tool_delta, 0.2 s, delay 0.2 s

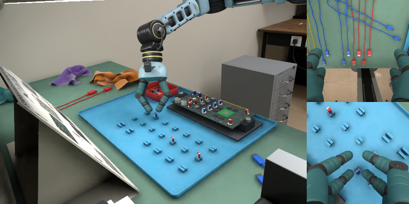R -29 328 644, -5 91 -42, -99 0 13, 14, tips 19 -15 131, 19 15 131, -19 15 131, -19 -15 131. L 303 114 265, 0 100 0, -59 0 81, 112, tips 19 66 131, 19 -66 131, -19 -66 131, -19 66 131. Base. Camera 381, -4 43 90, 100 9 0

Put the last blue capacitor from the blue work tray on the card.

R494500511500500500501t500501501i500500500m500500500r500500500 L500500500 B500500500
